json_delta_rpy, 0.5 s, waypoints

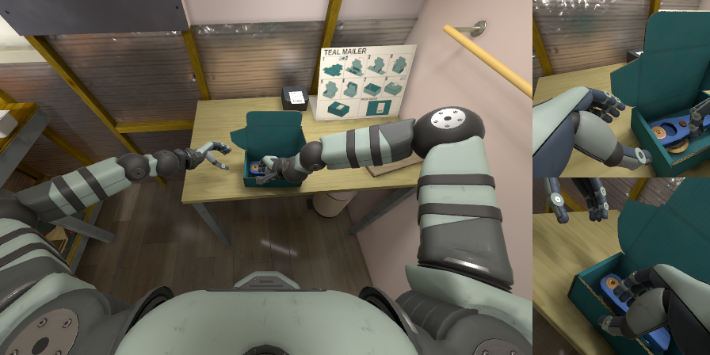R 489 15 949, -4 31 -95, 98 22 3, 32, tips 13 17 104, 18 61 105, 4 61 105, -10 62 103. L 530 140 993, 2 -75 -66, -100 -2 0, 62, tips 13 -2 104, 18 -77 105, 4 -76 105, -11 -77 102. Base. Head 0 58. Camera 123 4 1521, 53 0 -85, 0 -100 0

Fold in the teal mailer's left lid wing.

{"right": {"position": {"x": 0.8, "y": -1.8, "z": -0.8}, "rotation": {"roll": 0.1, "pitch": 0.0, "yaw": 0.0}, "thumb": {"thumb_x": -0.2, "thumb_y": -0.1, "thumb_z": 0.3}, "index": {"index_x": 0.0, "index_y": -0.7, "index_z": 0.1}, "middle": {"middle_x": 0.0, "middle_y": -0.1, "middle_z": 0.1}, "ring": {"ring_x": 0.0, "ring_y": -0.1, "ring_z": 0.0}}, "left": {"position": {"x": 148.8, "y": 27.6, "z": 1.9}, "rotation": {"roll": -10.4, "pitch": 0.2, "yaw": 3.9}, "thumb": {"thumb_x": 0.0, "thumb_y": 0.1, "thumb_z": -0.1}, "index": {"index_x": 0.0, "index_y": 0.6, "index_z": -0.1}, "middle": {"middle_x": 0.0, "middle_y": 0.7, "middle_z": 0.0}, "ring": {"ring_x": -0.1, "ring_y": 0.6, "ring_z": 0.0}}, "base": {"forward": 0.0, "left": -0.1, "turn_left": 0.0}}
